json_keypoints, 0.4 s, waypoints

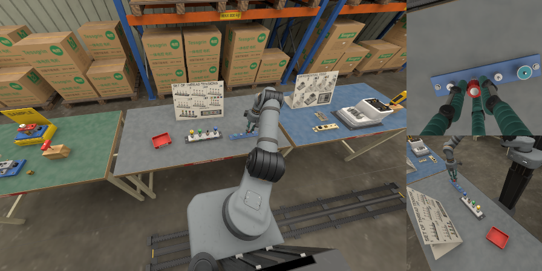R 608 -313 61, 0 0 -100, -50 87 0, 26. Camera 13 155 879, 60 -11 -79, -18 -98 0
{"arm": {"points": [608.4, -312.3, 180.7, 619.8, -332.6, 60.7, 596.7, -292.5, 60.6]}}

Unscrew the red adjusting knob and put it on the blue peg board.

{"arm": {"points": [609.8, -313.9, 165.5, 620.0, -331.3, 45.5, 599.8, -296.1, 45.5]}}
